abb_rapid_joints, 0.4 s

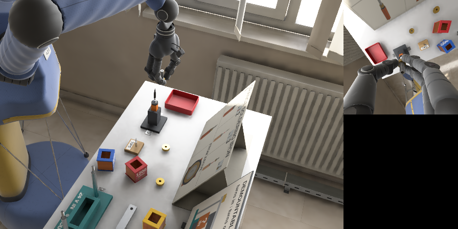R joints -19 137 40 121 -73 42 -60, 582 -329 255, 0 0 -100, -84 -54 0, 8, tips 0 -17 176, 15 11 178, -15 16 177. Torso joints 492. Camera 409 -1487 1182, 13 71 -69, 99 -13 5
MoveAbsJ [-19.2,136.6,39.7,121.3,-73.0,42.1,-60.5], vmax, fine, tool0;
g_MoveTo 7.5;
Set_thumb [0.0,-16.5,176.1];
Set_index [15.2,10.9,178.1];
Set_middle [-15.2,16.0,177.5];
Set_torso [491.8];

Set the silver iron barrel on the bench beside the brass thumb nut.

MoveAbsJ [-23.3,135.0,33.9,117.7,-71.3,36.1,-25.4], vmax, fine, tool0;
g_MoveTo 0.0;
Set_thumb [0.0,-3.6,171.1];
Set_index [15.2,-0.1,173.1];
Set_middle [-15.2,6.2,173.7];
